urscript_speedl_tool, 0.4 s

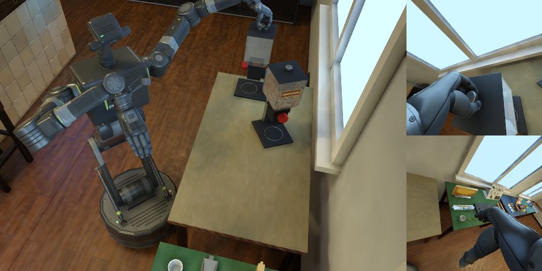R -199 895 756, 0 100 0, 57 0 -82, 96, tips 15 -12 123, 21 106 124, 4 106 125, -13 107 122, -28 104 102. L 331 935 1578, 0 100 0, -96 0 -28, 15, tips 15 -33 124, 21 -62 125, 4 -64 125, -12 -58 122, -28 -59 110. Base. Camera 2193, 2 75 66, 100 -2 0

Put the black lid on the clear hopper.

speedl(in_tool([0.000, 0.000, 0.000, 0.00, 0.00, 0.00]), a=5) # right
rq_move(0) # right
set_thumb([0.000, 0.000, 0.000]) # right
set_index([0.000, 0.000, 0.000]) # right
set_middle([0.000, 0.000, 0.000]) # right
set_ring([0.000, 0.000, 0.000]) # right
set_little([0.000, 0.000, 0.000]) # right
speedl(in_tool([-0.001, 0.000, 0.003, 0.00, 0.00, 0.00]), a=5) # left
rq_move(255) # left
set_thumb([0.000, 0.000, 0.000]) # left
set_index([0.000, 0.000, 0.000]) # left
set_middle([0.000, 0.000, 0.000]) # left
set_ring([0.000, 0.000, 0.000]) # left
set_little([0.000, 0.000, 0.000]) # left
set_base([0.000, 0.000, 0.000])
